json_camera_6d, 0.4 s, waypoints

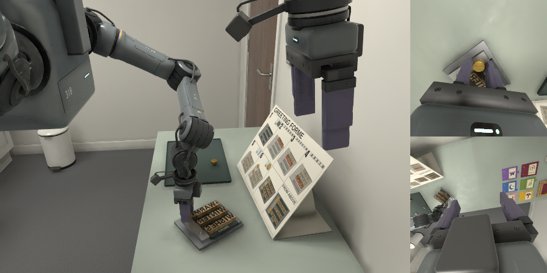R 147 -21 399, 17 88 44, 5 44 -90, 94. L -55 241 957, 3 89 45, 18 -45 87, 33. Base. Camera 697, -2 -89 -45
{"right": {"position": [0.147, -0.021, 0.399], "rotation": [0.984, -0.174, -0.031, 0.049, 0.439, -0.897], "gripper": 0.094}, "left": {"position": [-0.055, 0.241, 0.957], "rotation": [-0.983, -0.059, 0.172, 0.179, -0.450, 0.875], "gripper": 0.033}, "base": [0.000, 0.000, 0.000]}

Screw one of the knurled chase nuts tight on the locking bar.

{"right": {"position": [0.147, -0.021, 0.398], "rotation": [0.984, -0.175, -0.031, 0.049, 0.439, -0.897], "gripper": 0.094}, "left": {"position": [-0.055, 0.241, 0.956], "rotation": [-0.976, -0.075, 0.205, 0.217, -0.445, 0.869], "gripper": 0.000}, "base": [0.000, 0.000, 0.000]}
